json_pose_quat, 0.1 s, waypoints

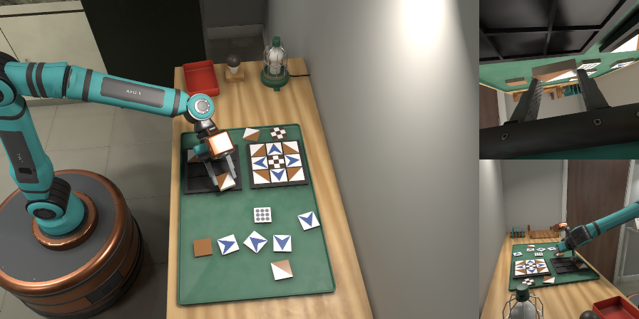R 755 -110 922, 34 -71 -62, 91 42 0, 49. Camera 843 -811 1935, -3 61 -80, 100 1 -3
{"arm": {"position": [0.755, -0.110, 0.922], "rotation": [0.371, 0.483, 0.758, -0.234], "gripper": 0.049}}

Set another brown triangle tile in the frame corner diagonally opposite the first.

{"arm": {"position": [0.770, -0.087, 0.910], "rotation": [0.324, 0.602, 0.668, -0.294], "gripper": 0.044}}
